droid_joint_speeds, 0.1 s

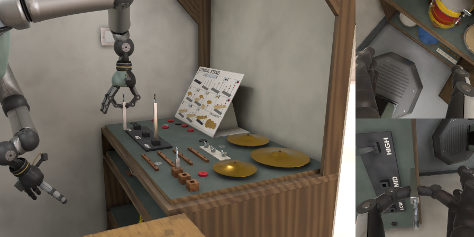R joints 103 16 -113 93 -70 14 -3, 518 -60 974, -5 0 -100, -98 17 5, 6, tips 0 -14 128, 23 78 145, 0 10 130, -23 78 145. L joints 17 -4 -97 82 -67 -105 -85, 208 -80 699, 53 15 -83, 37 -93 6, 126, tips 0 76 145, 23 -74 147, 0 -74 147, -23 -74 147. Torso joints 794. Base. Camera -20 -1272 1254, 53 81 -24, 84 -55 -1

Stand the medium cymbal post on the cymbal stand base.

[-0.13, -0.62, -0.14, -1.19, 0.00, 0.34, -0.51, 1.00, 0.000, 0.000, 0.000, 0.000, 0.000, 0.000, 0.000, 0.000, 0.000, 0.000, 0.000, 0.000, 0.00, 0.00, 0.00, 0.00, 0.00, 0.00, 0.00, 0.00, 0.000, 0.000, 0.000, 0.000, 0.000, 0.000, 0.000, 0.000, 0.000, 0.000, 0.000, 0.000, 0.000, 0.000, 0.000, 0.00]
